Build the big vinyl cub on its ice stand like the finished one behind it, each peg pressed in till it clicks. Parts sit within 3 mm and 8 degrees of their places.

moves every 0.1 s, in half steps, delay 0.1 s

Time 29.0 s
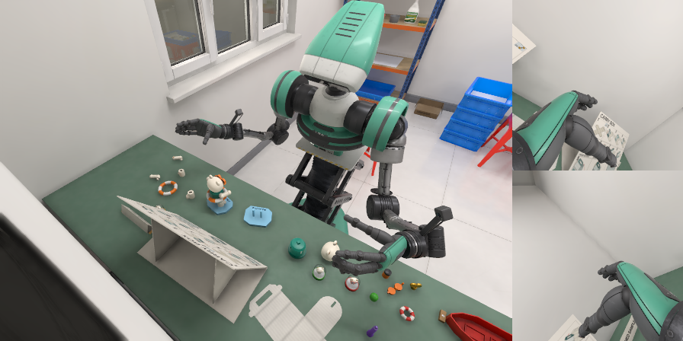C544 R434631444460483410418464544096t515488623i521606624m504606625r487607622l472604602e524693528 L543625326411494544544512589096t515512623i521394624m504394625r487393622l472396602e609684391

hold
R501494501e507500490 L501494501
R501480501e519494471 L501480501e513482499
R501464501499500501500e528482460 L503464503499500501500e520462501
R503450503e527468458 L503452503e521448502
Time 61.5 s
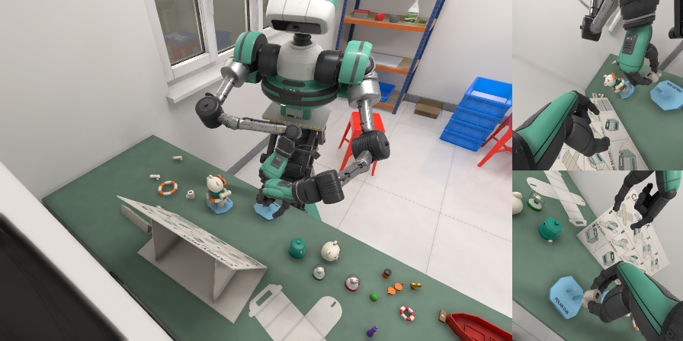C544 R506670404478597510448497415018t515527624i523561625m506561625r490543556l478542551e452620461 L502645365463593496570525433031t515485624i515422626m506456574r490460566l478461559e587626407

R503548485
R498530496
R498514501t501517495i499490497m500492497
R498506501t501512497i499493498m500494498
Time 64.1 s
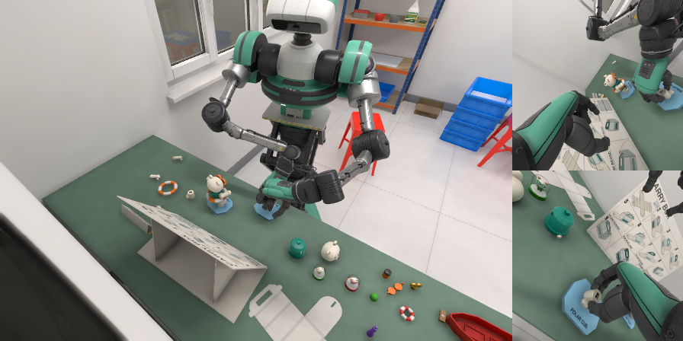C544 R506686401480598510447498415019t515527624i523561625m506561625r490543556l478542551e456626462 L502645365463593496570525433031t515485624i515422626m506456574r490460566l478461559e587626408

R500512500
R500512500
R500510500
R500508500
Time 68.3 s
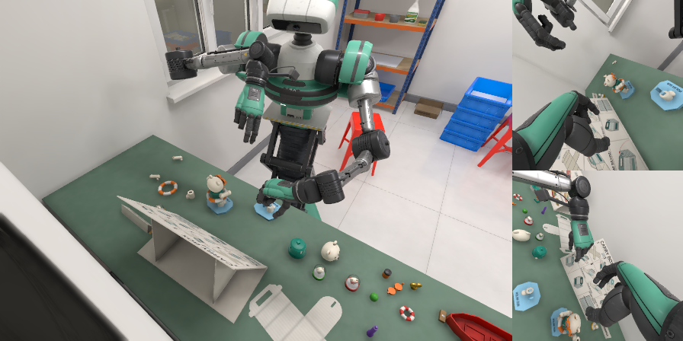C544 R488605406477597500496499400046t514516624i524578625m506578625r490540566l479539559e429579475 L502645365463593496570525433031t515485624i515422626m506456574r490460566l478461559e587626408

R409500533501428502500
R411502532501428502500
R412498529500428500500
R410500530500426500500
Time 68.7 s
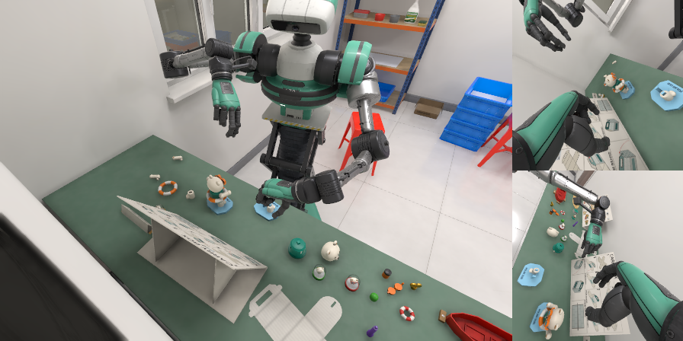C544 R470604412479597489544499410046t514516624i524578625m506578625r490540566l479539559e417588498 L501645365463593496570525433031t515485624i515422626m506456574r490460566l478461559e587626407

R409500529498426501500
R409500529498426501500
R410500530501426502500
R412506529501428502500
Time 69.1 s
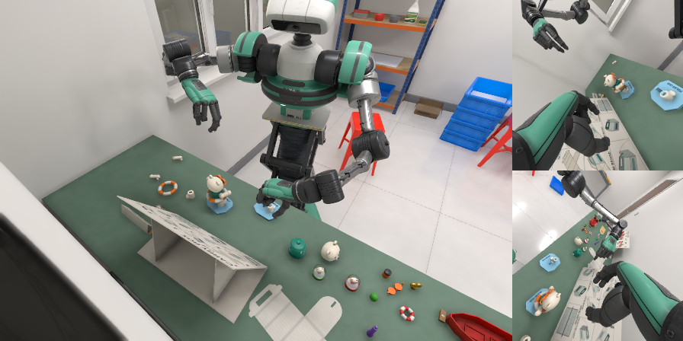C544 R453604418487597479582499442046t514516624i524578625m506578625r490540566l479539559e415591512 L501645365463593496570525433031t515485624i515422626m506456574r490460566l478461559e587626407

R423528526501436502500
R435556522501446502500e501512497
R453592517501460502500e501518506
R466618513501470502500e502524513
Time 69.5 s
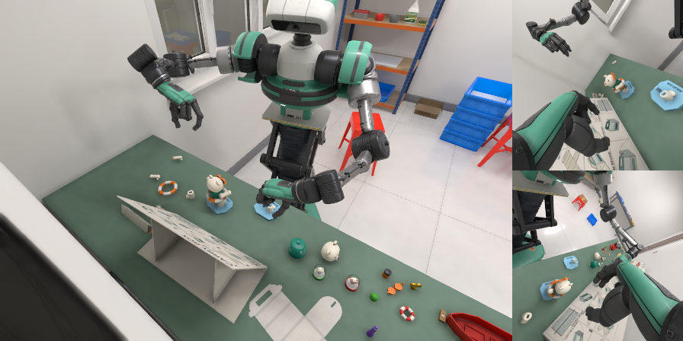C544 R437609423496597474598499483046t514516624i524578625m506578625r490540566l479539559e415594513 L501645365463593496570525433031t515485624i515422626m506456574r490460566l478461559e587626407

R474636511501476502500
R474638511500478500500
R474640511500480500500
R476638510500480500500
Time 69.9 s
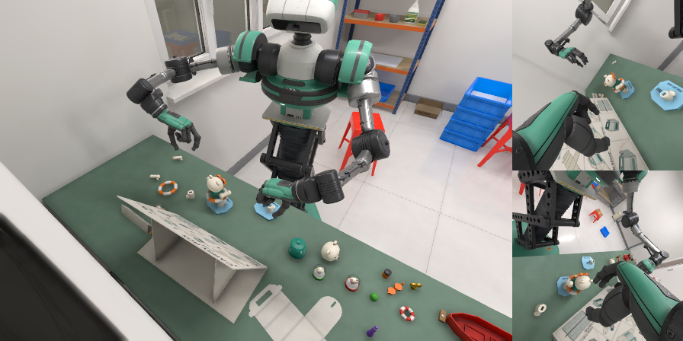C544 R431635425501597474600499501046t514516624i524578625m506578625r490540566l479539559e416599515 L501645365463593496570525433031t515485624i515422626m506456574r490460566l478461559e587625408

R476638510499480503500e507534487
R478634509499480503500e509534478
R481624507498484501500e510536475
R487608505500488500500
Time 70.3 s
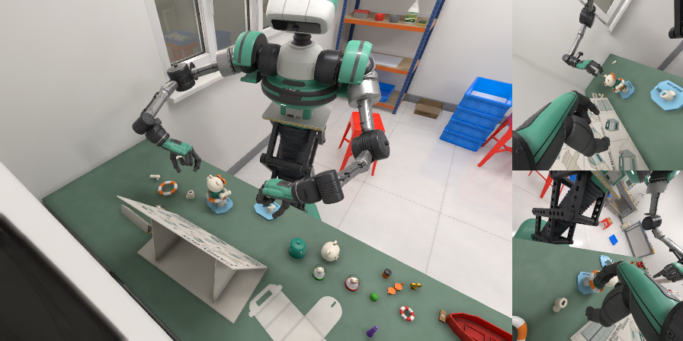C544 R426663427504597474599500515046t514516624i524578625m506578625r490540566l479539559e417607512 L501645365463593496570525433031t515485624i515422626m506456574r490460566l478461559e587626408

R493578504
R498544501
R501520502
R501508502
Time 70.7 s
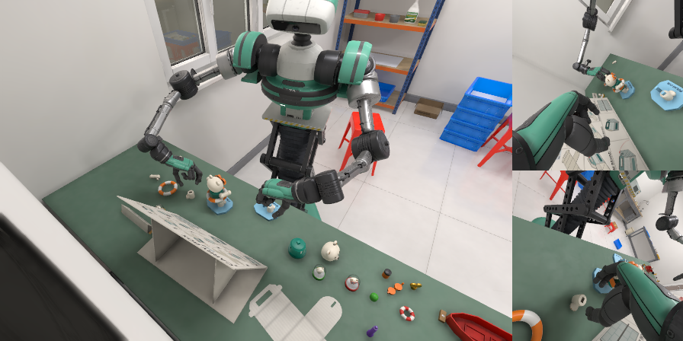C544 R424680428506597475598499520046t514516624i524578625m506578625r490540566l479539559e419613508 L501645365463593496570525433031t515485624i515422626m506456574r490460566l478461559e587626407

hold
hold
R498506496
R495512496498500501500
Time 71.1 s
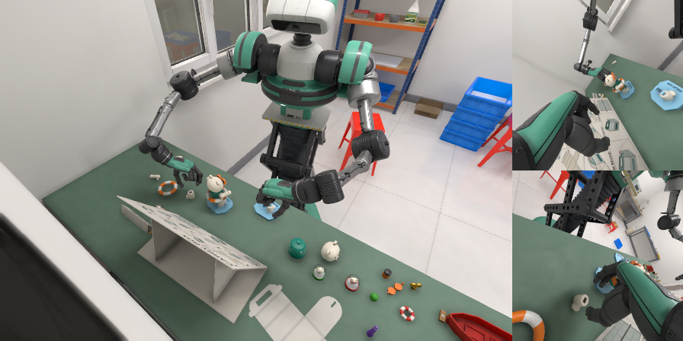C544 R424681428506597475598500520046t514516624i524578625m506578625r490540566l479539559e419613508 L501645365463593496570525433031t515485624i515422626m506456574r490460566l478461559e587626407

R496524493498502501500
R495534491
R497540490
R498538492
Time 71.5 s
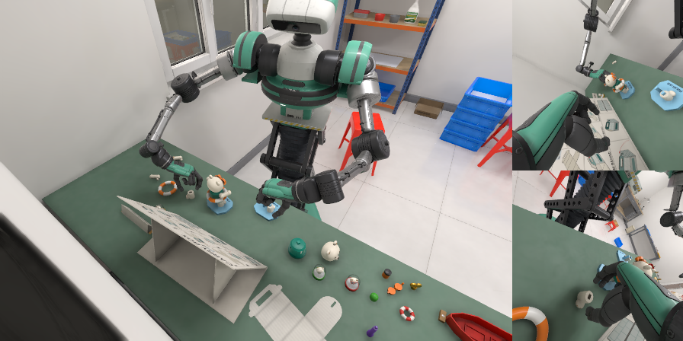C544 R423686426505596474598500519046t514516624i524578625m506578625r490540566l479539559e420615506 L501645365463593496570525433031t515485624i515422626m506456574r490460566l478461559e587626407

R502530495
R502520499
R500510500
hold
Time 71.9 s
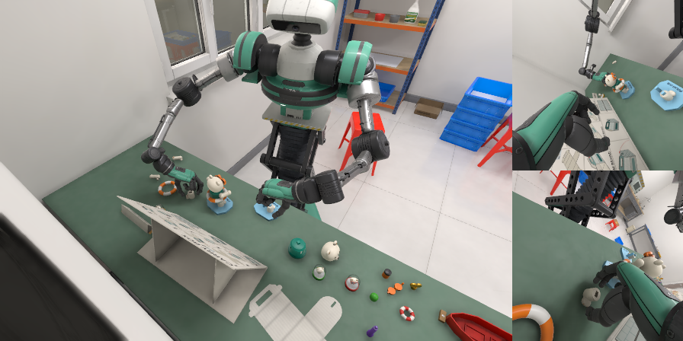C544 R423692425505596474598500519046t514516624i524578625m506578625r490540566l479539559e422618503 L501645365463593496570525433031t515485624i515422626m506456574r490460566l478461559e587626407

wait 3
Rt501504500i500497500m500497500
Rt501506500i500495500m500495500
Ri500495500m500495500
Rt500504500i500495500m500495500
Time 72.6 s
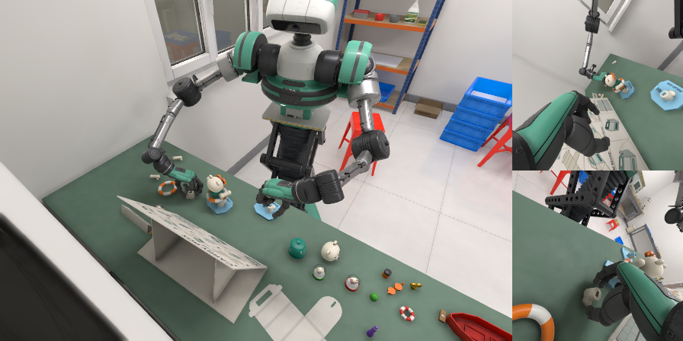C544 R423692425505596474598500519041t515519624i524575625m506575625r490540566l479539559e422618503 L501645365463593496570525433031t515485624i515422626m506456574r490460566l478461559e587626407

Rt500503500i500495500m500495500
Rt500503500i500495500m500495500
Rt500503500i500495500m500495500
Rt500504500i500495500m500495500
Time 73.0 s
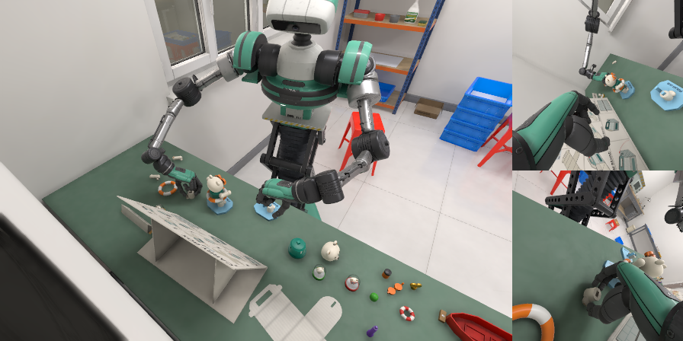C544 R423692425505596474598500519030t515524624i524569625m506569625r490540566l479539559e422618503 L501645365463593496570525433031t515485624i515422626m506456574r490460566l478461559e587626407

Ri500495500m500495500
Rt500504500i500495500m500495500
Rt500501500i500494500m500495500
Ri500499500m500499500
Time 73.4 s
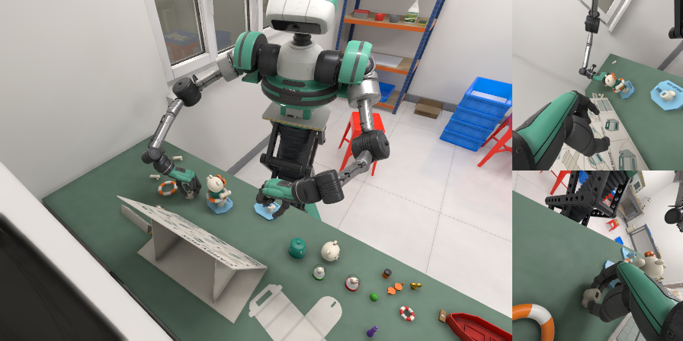C544 R423692425505596474598500519022t515527624i524564626m506563625r490540566l479539559e422618503 L501645365463593496570525433031t515485624i515422626m506456574r490460566l478461559e587626407

Rt500509498i499496498m500497498r500500499
Rt501517495i499494497m500495497r500500497l500500498
Rt502522493i498491497m500492496l501500497
Rt502520494r500500497
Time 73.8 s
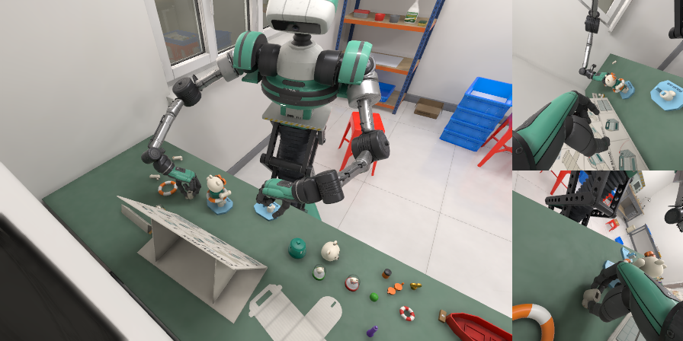C544 R423692425505596474598500519020t515528624i524562625m506562625r490540565l479539559e422618503 L501645365463593496570525433031t515485624i515422626m506456574r490460566l478461559e587626407

Ri498489497m499491496r500500497l501501497
Rr500500497
Rr500500497l500500498
Rr500500497l500500498
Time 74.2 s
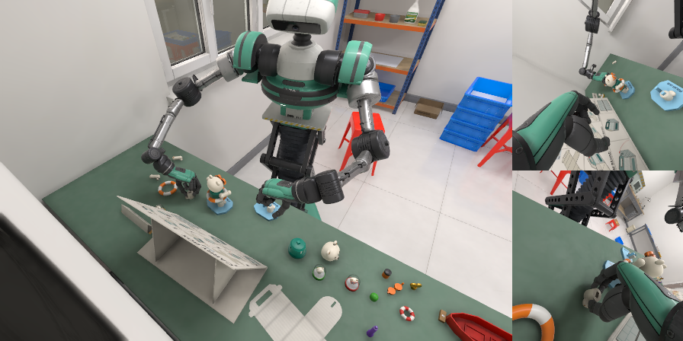C544 R423692425505596474598500519018t515529624i524562625m506562625r490540561l479540555e422618503 L501645365463593496570525433031t515485624i515422626m506456574r490460566l478461559e587626407

R500492500
R500480500r500501497l500501498
R502456499
R503428501500504500500e484468522
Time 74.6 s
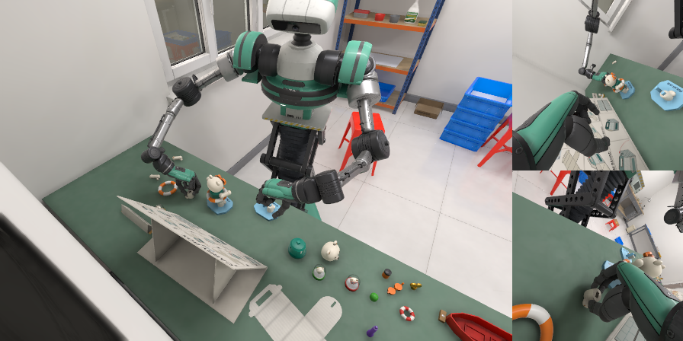C544 R423690425505596474598500519018t515529624i524562625m505562625r490540558l479540553e422618503 L501645365463593496570525433031t515485624i515422626m506456574r490460566l478461559e587626407

R508398498500508500500r500501499l500501499e480456531
R513378498499512498500e480452535
R519370497499516498500
R521364496500518500500r500501499
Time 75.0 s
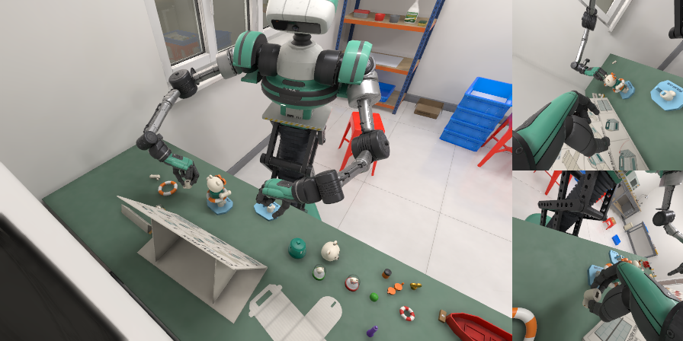C544 R425672425503596473599500514018t515529624i524562625m505562625r490541557l478541551e418610509 L501645365463593496570525433031t515485624i515422626m506456574r490460566l478461559e587626407

R521364494502520499500
R521364494502520499500
R521364494501520497500
R521362494500520500500e494460501
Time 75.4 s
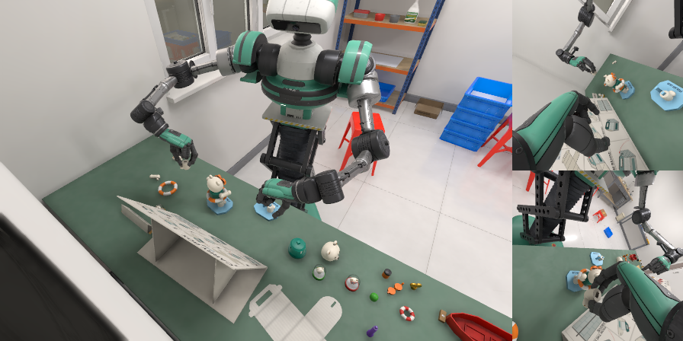C544 R429645424500596473600500501018t515529624i524562625m505562625r490542556l478541551e416602514 L501645365463593496570525433031t515485624i515422626m506456574r490460566l478461559e587626408

R523364493500522500500
R524366494500522500500
R532386493501528497500
R542414490501538497500
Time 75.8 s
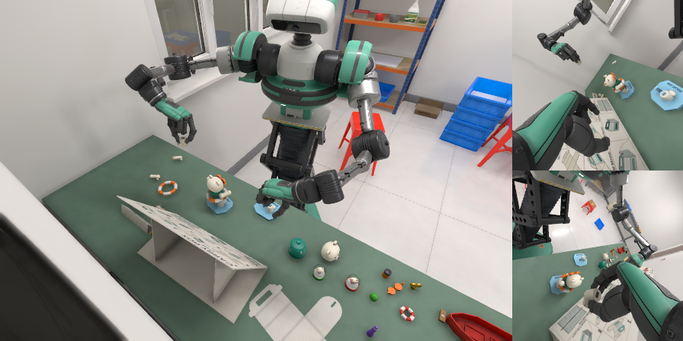C544 R433618423496596474599500486018t515529624i524562625m505562625r490542556l478541551e415595514 L501645365463593496570525433031t515485624i515422626m506456574r490460566l478461559e587626407

R557450484501552497500
R568476483499564498500
R576494481499570498500
R579500482499570498500e500486500
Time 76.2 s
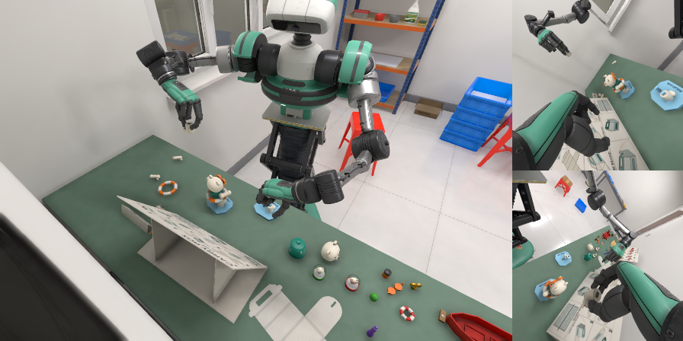C544 R443606420489597477589499455018t515529624i524562625m505562625r490542556l478541551e415592515 L501645365463593496570525433031t515485624i515422626m506456574r490460566l478461559e587626407

R578500480499570498500e501486479
R578500480499572498500e503486458
R577500479499572498500e507484436
R577498479499572498500
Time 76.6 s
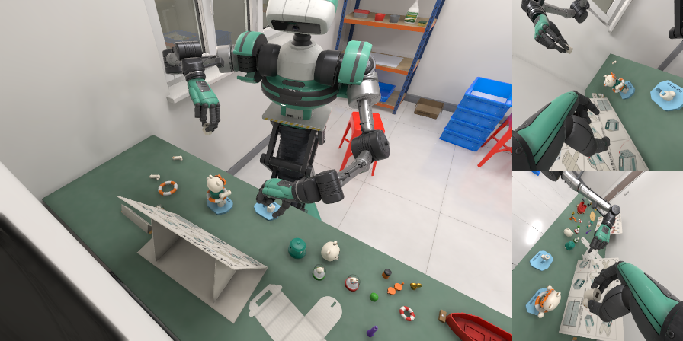C544 R458606417480597485557499418018t515529624i524562625m505562625r490542556l478541551e415590511 L501645365463593496570525433031t515485624i515422626m506456574r490460566l478461559e587626407

R577500479501572497500
R577500479499574498500
R575498480499574498500
R575498480499572498500e565462381
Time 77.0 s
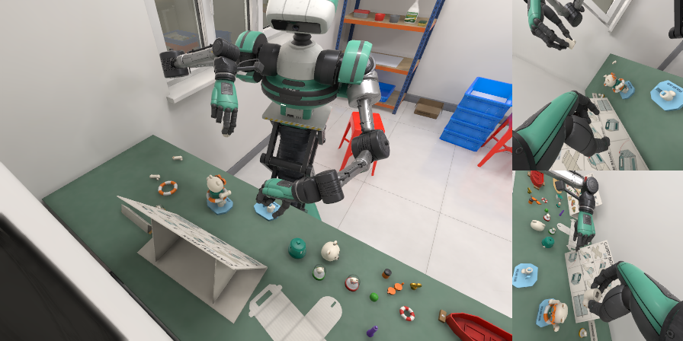C544 R473606413477597496511499401018t515529624i524562625m505562625r490542556l478541551e420586491 L501645365463593496570525433031t515485624i515422626m506456574r490460566l478461559e587626408

R569514481499566498500e570452399
R562538484500558500500e566452423
R547572487500548500500e555458445
R536604491500536500500e543464462
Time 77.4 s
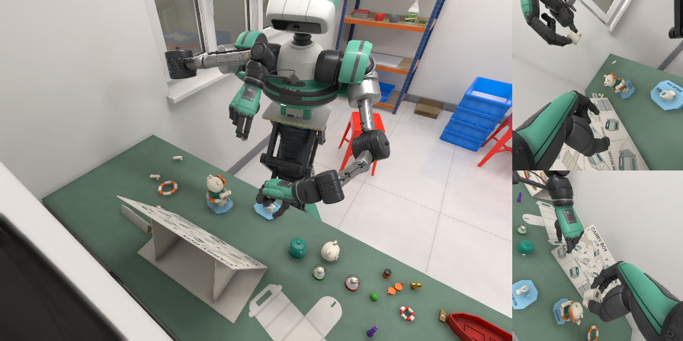C544 R487609409478597506466498406018t515529624i524562625m505562625r490542556l478541551e432577471 L502645365463593496570525433031t515485624i515422626m506456574r490460566l478461559e587626408

R526624493499528498500e536494466
R522632495499526498500e535534459 Le499502498
R524636494499524498500e536558457
R526636493499524498500m500492497r499501500
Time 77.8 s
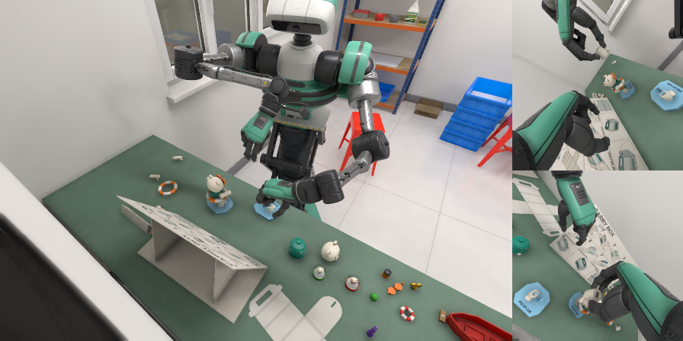C544 R494632408480597511446499416018t515529624i524562625m505562625r490542556l478541551e441576463 L502645365463593496570525433031t515485624i515422626m506456574r490460566l478461559e587626407

R526632493499522498500
R523632497500522500500
R519618497498518501500e541564475
R513600498e532550484
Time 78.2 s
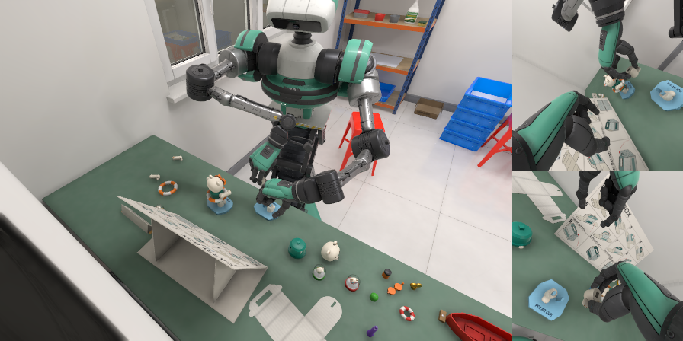C544 R499659406483597514433499426018t515529624i524562626m505562625r490543556l478541551e449591455 L502645365463593496570525433031t515485624i515422626m506456574r490460566l478461559e586625408

R506572499499504498500e519540493
R502540499499502498500e507532501
R501522502e502524504
R501510502
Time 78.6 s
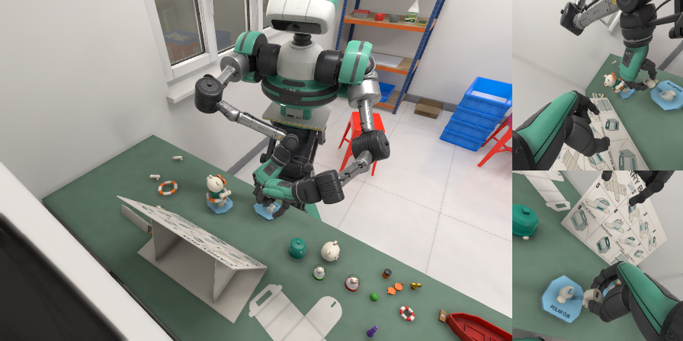C544 R500675406484598515429499430018t515529624i524562626m505562625r490543556l478541551e454599453 L502645365463593496570525433031t515485624i515422626m506456574r490460566l478461559e587626407

hold
hold
R500500500
hold
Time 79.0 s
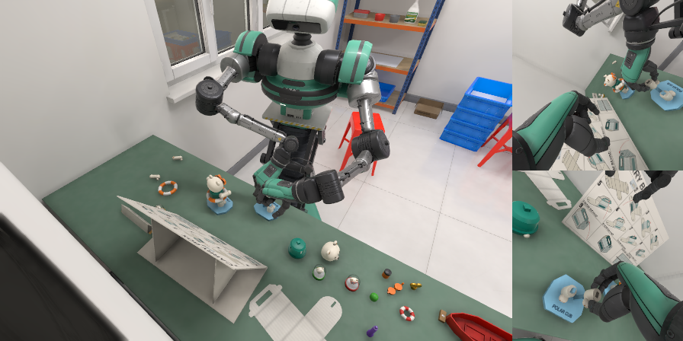C544 R500676406484598515429499429018t515529624i524562626m505562625r490543556l478541551e454601454 L502645365463593496570525433031t515485624i515422626m506456574r490460566l478461559e587626408

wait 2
R500502500
R500506500500498500500
R501510502
R501512502497498499500
R501512502
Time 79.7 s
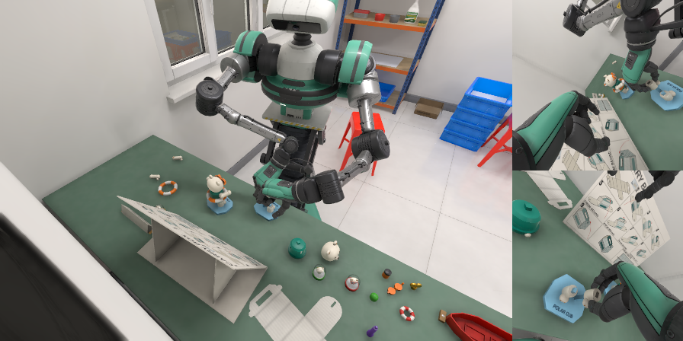C544 R500678406484598514430499429018t515529624i524562626m505562625r490543556l478541551e454602454 L501645365463593496570525433031t515485624i515422626m506456574r490460566l478461559e587626408

R501512502
R500510500
R500512500
R500512500
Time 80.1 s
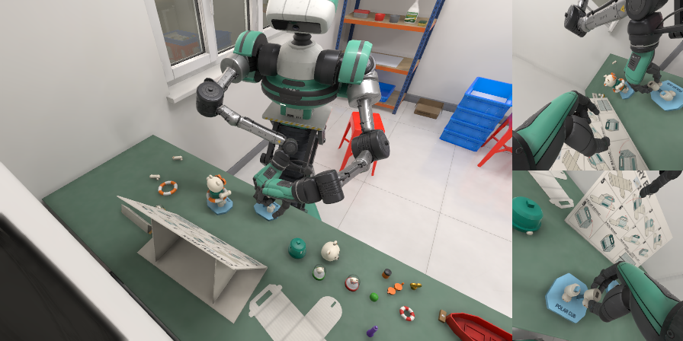C544 R501680406484598513430498429018t515529624i524562625m505562625r490543556l478541551e454603454 L501645365463593496570525433031t515485624i515422626m506456574r490460566l478461559e587626408

R501512502
R500512500
R500512500
R500512500
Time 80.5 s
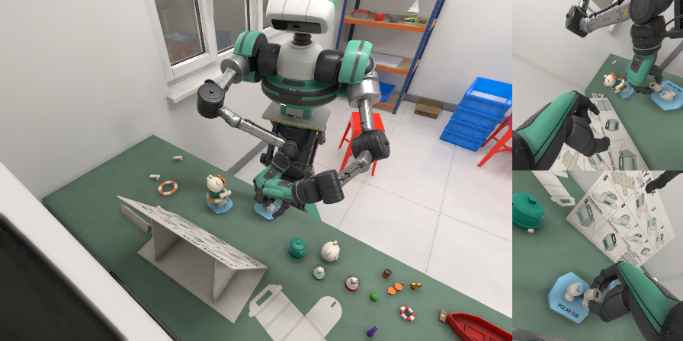C544 R501683406484598513430498429018t515529624i524562626m505562625r490543556l478541551e455604454 L501645365463593496570525433031t515485624i515422626m506456574r490460566l478461559e587626408

R500510500
R500510500
R501512502
R501512502
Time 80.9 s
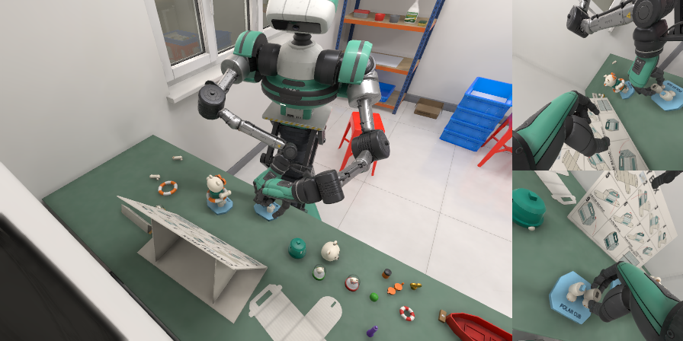C544 R501685406484598513430498429018t515529624i524562626m505562625r490543556l478541551e455606454 L502645365463593496570525433031t515485624i515422626m506456574r490460566l478461559e587626408

R500512500i498488496
R500510500
R500512500
R500512500
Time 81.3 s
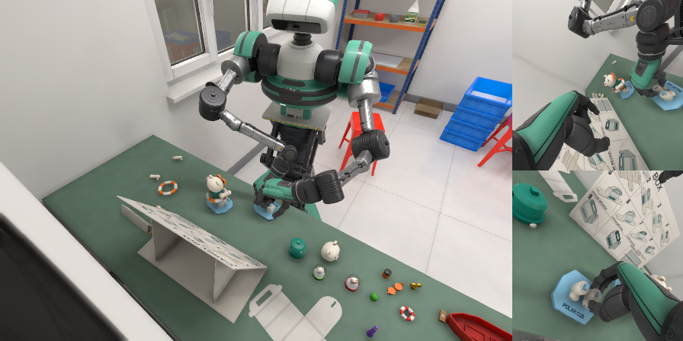C544 R501688406484598513430498429018t515529624i524562625m505562625r490543556l478541551e456607454 L501645365463593496570525433031t515485624i515422626m506456574r490460566l478461559e587626408

R500508500
hold
hold
Rt501513496i499492497m500495498
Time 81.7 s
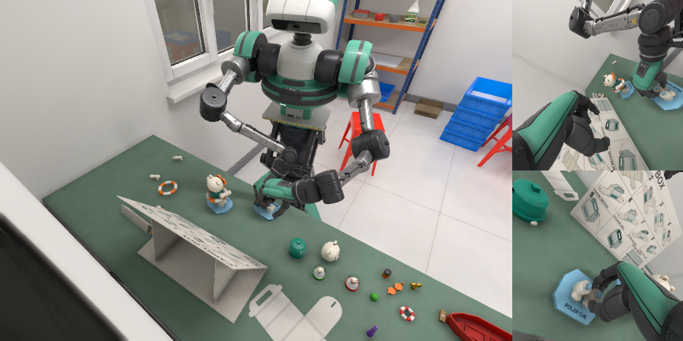C544 R501689406484598513430498429018t515529624i524562625m505562625r490543556l478541551e456608454 L501645365463593496570525433031t515485624i515422626m506456574r490460566l478461559e587626408

Rt500504499i500498499m500498499
Rt500499500i500501500m500501500
Rt500499500i500502500m500501500
Rt500498500i500502500m500502500
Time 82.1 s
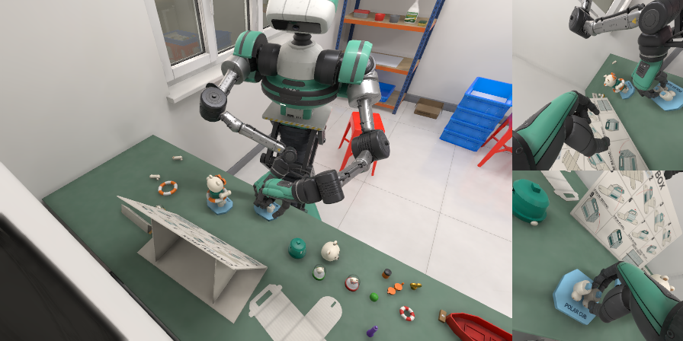C544 R501689406484598513430498429021t515527624i524563625m505563625r490543556l478541551e456608454 L501645365463593496570525433031t515485624i515422626m506456574r490460566l478461559e587626408

Rt500498500i500502500m500502500
Rt500494500i500507500m500508500r500499502l500499501
Ri500508500m500508500r500498503l500499503
Rt500497500i500506500r501497505
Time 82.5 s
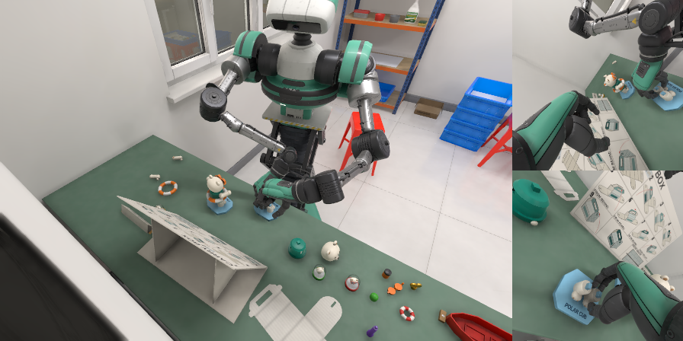C544 R501689406484598513430498429030t515523624i524568625m506568625r490542557l478541552e456608454 L501645365463593496570525433031t515485624i515422626m506456574r490460566l478461559e587626408

R500500500m501503500r500499506l501499505
R500498500
R500492500r500500504l500500503e500490496
R502480499r500500502l500500502
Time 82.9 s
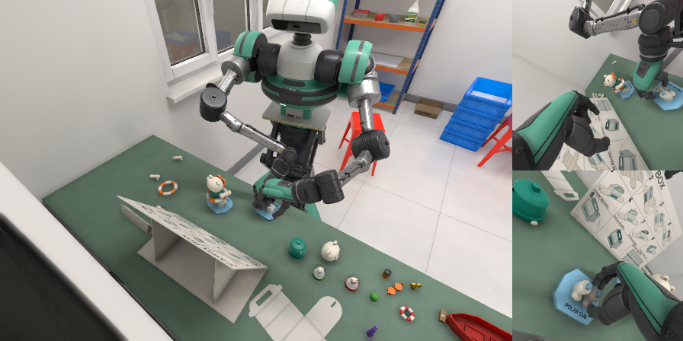C544 R501689406484598513430498429036t514521624i524572625m506573625r490541563l478540557e456608454 L501645365463593496570525433031t515485624i515422626m506456574r490460566l478461559e587626408

R504464498r500500502
R504452498
R502458499l501500501
R500472500
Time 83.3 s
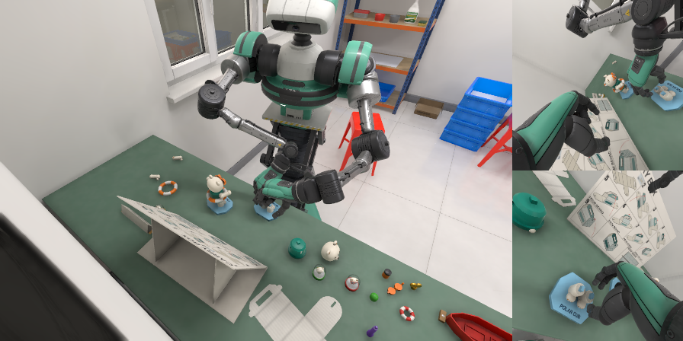C544 R501682406484598513430498429036t514521624i524572625m506573625r490541566l478540558e455605453 L502645365463593496570525433031t515485624i515422626m506456574r490460566l478461559e587626407

R500486500
hold
hold
hold
Li500499500
